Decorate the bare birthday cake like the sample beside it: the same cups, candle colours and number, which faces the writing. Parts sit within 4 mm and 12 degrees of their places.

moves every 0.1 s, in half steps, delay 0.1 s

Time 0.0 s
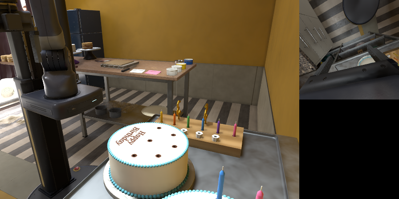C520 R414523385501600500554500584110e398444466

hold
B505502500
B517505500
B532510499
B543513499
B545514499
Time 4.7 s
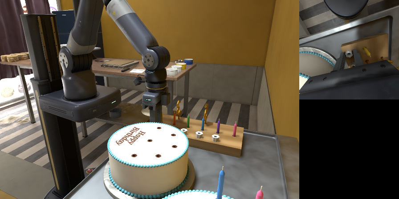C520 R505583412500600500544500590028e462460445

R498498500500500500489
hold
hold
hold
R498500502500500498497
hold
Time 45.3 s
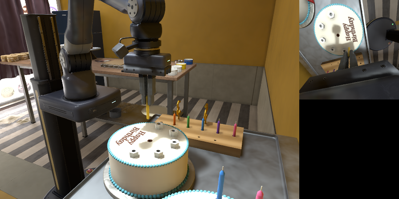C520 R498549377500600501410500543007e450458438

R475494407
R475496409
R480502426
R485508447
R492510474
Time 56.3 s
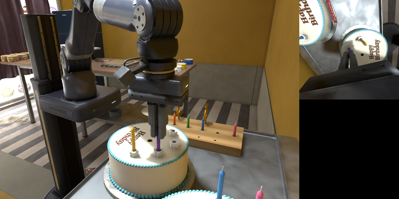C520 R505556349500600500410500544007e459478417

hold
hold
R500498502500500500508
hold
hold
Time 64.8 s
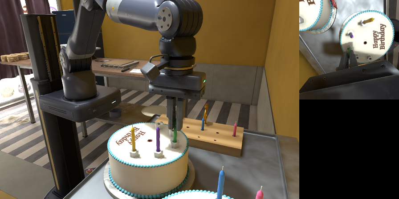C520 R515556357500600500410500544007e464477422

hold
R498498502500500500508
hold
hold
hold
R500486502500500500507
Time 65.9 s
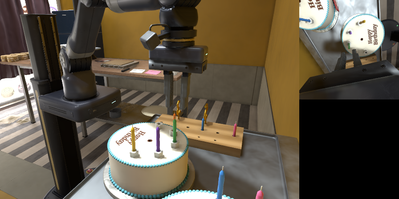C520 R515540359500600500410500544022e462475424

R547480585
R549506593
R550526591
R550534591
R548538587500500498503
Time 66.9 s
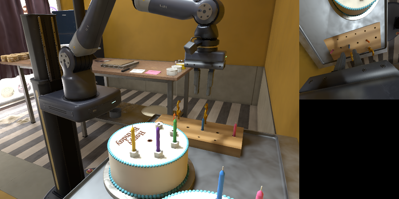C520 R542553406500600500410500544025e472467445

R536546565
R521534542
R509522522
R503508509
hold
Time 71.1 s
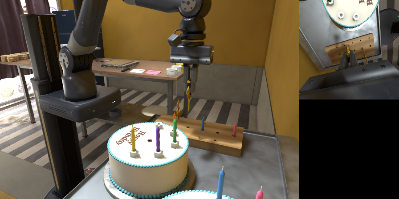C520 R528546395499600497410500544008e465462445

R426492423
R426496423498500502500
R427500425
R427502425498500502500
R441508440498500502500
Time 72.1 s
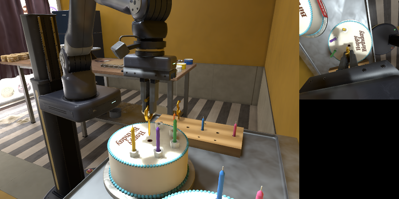C520 R500549365498600495410500544008e453463432

hold
hold
hold
R501500504
hold
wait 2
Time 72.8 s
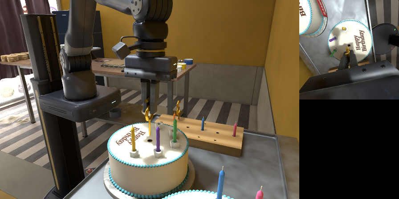C520 R500549365497600495410500544008e454463432

R500512502
R500526502
R500534500
R498532500
R498530502
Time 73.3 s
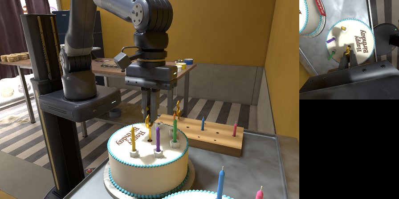C520 R501555365497600495410500544008e455464431

R498526502
R500516502
hold
hold
hold
R500498502500500500511
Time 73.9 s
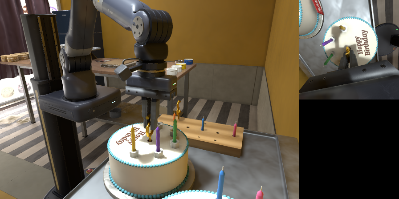C520 R500559365497600495410500544008e456466429

hold
hold
hold
R498488500500500500506
R498470500
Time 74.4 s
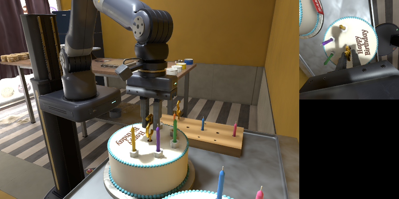C520 R501559365497600495410500544019e456466429

R498448502
R498428502
R513430508
R541452521500500498500
R567482534502500498500
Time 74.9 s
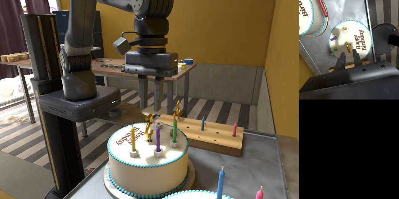C520 R502545366497600495410500544025e454462433

R581508538
R585526540502500498500
R584532542
R585534540502500498500
R585536540
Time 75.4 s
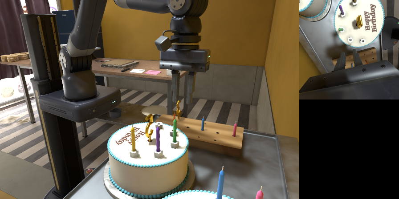C520 R523548376498600497410500544025e465468434

R583538540502500498497
R582540542
R581540540502500498500
R583540540
R579542537501500496500
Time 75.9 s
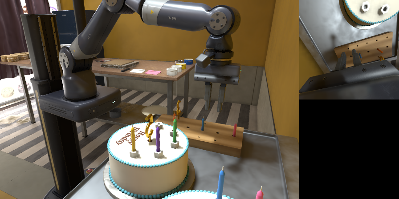C520 R547559387499600499410499544022e480481435

R575542535501500496500
R560538528
R539530521
R519516509
hold
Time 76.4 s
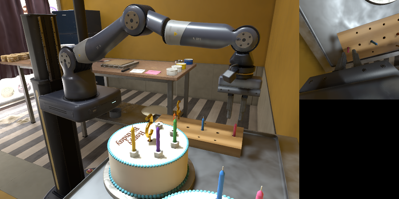C520 R565569396500600500410500544022e492497437

hold
hold
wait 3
R496498499
hold
hold
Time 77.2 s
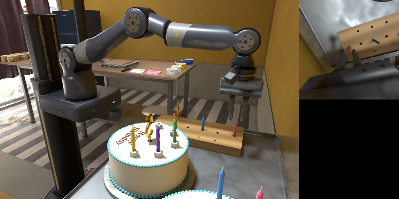C520 R566570396500600500410500544022e493499437

hold
R498520500
R500540500500500500495
R500544500
R498534502
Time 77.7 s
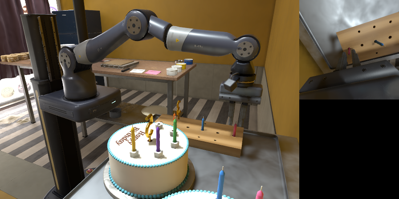C520 R566576396500600500410500544017e493500437

R498518502
hold
hold
R498498500500500500491
hold
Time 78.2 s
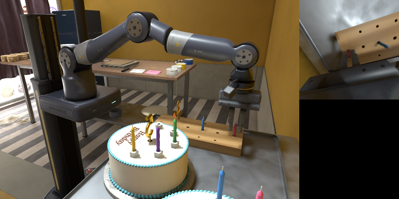C520 R566580396500600500410500544017e494502436

hold
hold
hold
R498498500500500500497
hold
hold
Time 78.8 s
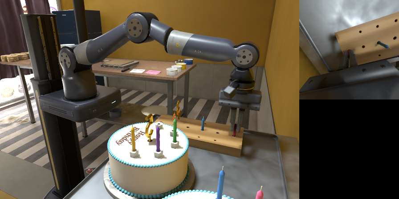C520 R567580396500600500410500544007e494502436

R498480502
R498458502
R496444499
R488438496
R463438482
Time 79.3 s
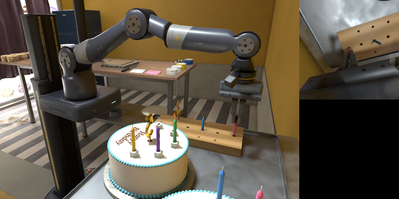C520 R566571396500600500410500544007e493500437

R436442469
R421448463
R415456460502500500500
R415464460
R414466457
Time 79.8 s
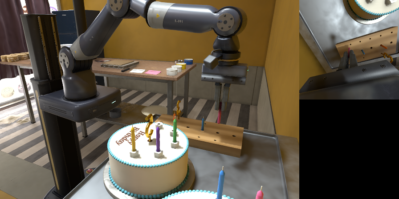C520 R548557387500600500410500544007e482483435

R414466459
R414470459
R412474457
R415478460
R428486468
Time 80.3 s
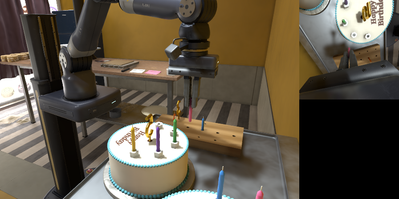C520 R525549375500600500410500544007e467471432

R445496477
R470506487
R490508496
hold
R500500502
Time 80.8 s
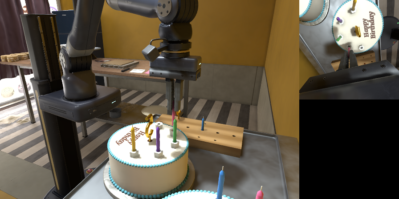C520 R515550370500600500410500544007e461468431

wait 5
R498500502
hold
hold
hold
R498510502
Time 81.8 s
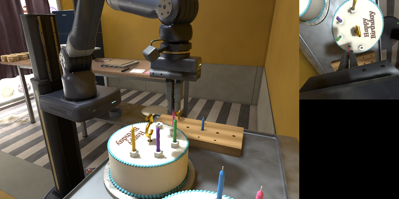C520 R515550371500600500410500544007e461468431

R498522502
R498528500
R498524500
R498514502
hold
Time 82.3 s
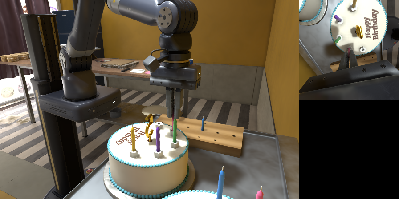C520 R515556371500600500410500544007e462469430

hold
hold
hold
R498498500500500500508
hold
hold
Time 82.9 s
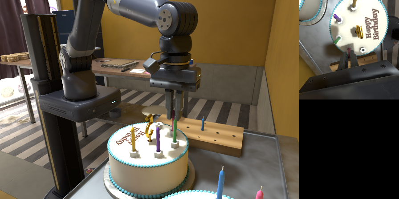C520 R515556371500600500410500544014e462469430

R498498502
R498498502500500500507
R498482502
R498462502
R500436502
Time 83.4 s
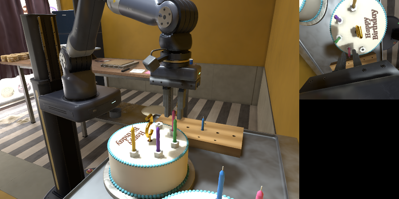C520 R515554371500600500410500544022e462469430

R503420507
R521444530
R541490558
R551526569
R551540569
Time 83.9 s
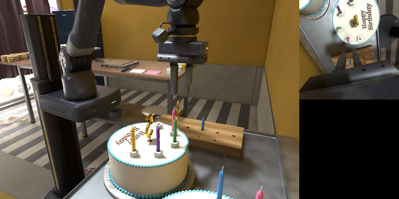C520 R522543379500600500410500544022e462465435

R550550567
R548554565
R547554560
R547558560
R543556558
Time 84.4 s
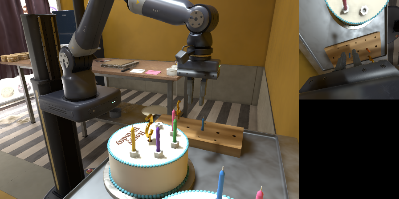C520 R536558397499600500410499544022e470467441

R538556553
R528546541
R514530523498500498500
R505514509
hold
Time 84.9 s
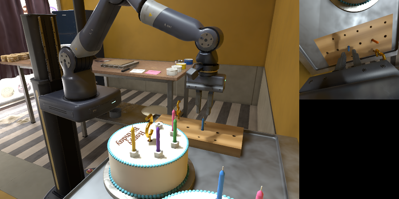C520 R544570407500600500410500544022e478472444

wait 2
R498498502
R498500502
R498516500
R500536500500500500494
R500542500
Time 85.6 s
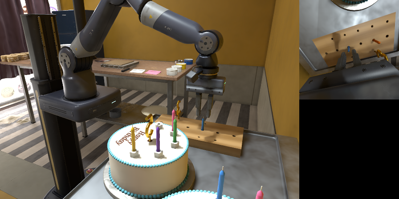C520 R544573408500600500410500544021e479473444

R498536500
R498522500
R498506500
hold
R498498500500498500492
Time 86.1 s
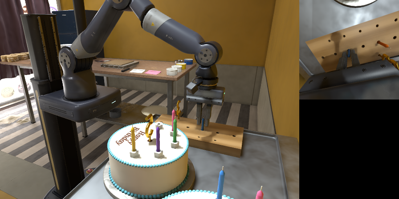C520 R544580407500600500410500544016e481477443

hold
hold
R498498500500502498497
hold
R498498502500500500500
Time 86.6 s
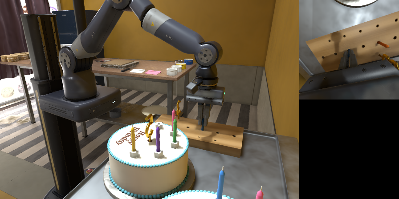C520 R544580407500600500410500544007e481477443

R498498502
hold
hold
R498480500
R498458500
R496442499
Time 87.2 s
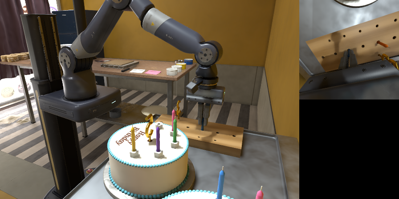C520 R544578407500600500410500544007e481476443

R489436494
R467436478
R443438462
R427444451
R423452449
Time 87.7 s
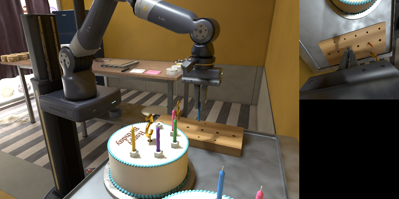C520 R538562403500600500410500544007e472468444

R422458446
R419462448
R421466448
R421470448
R436482457
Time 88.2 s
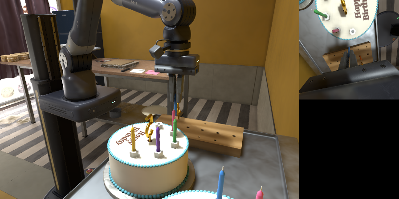C520 R517551388500600500410500544007e459460441

R453494468
R474504484
R490510496
hold
hold
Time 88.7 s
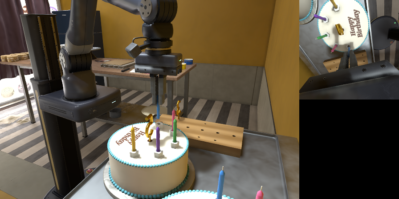C520 R506550381500600500410500544007e454459439

hold
R500512502
R500526502
R500530502
R498526502
